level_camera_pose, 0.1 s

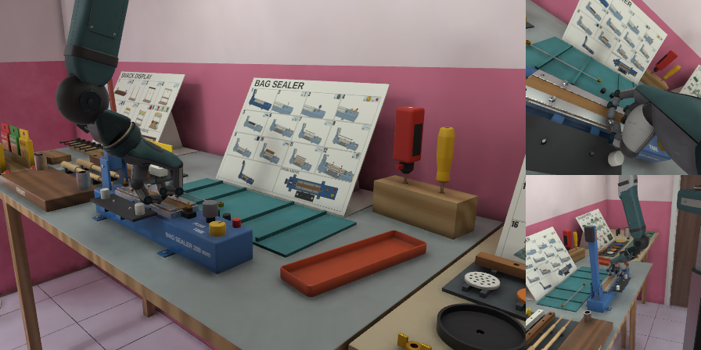R -188 269 788, -4 99 12, 88 -3 48, 0, tips 10 39 104, 27 55 107, 6 45 69. Base. Camera 1138, 0 26 96, 100 1 0
R453567447496599512588497548000t500500500i500500500m500500500 B500500500

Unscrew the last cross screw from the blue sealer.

R453568447496599512588498548002t504495501i496505500m500500499
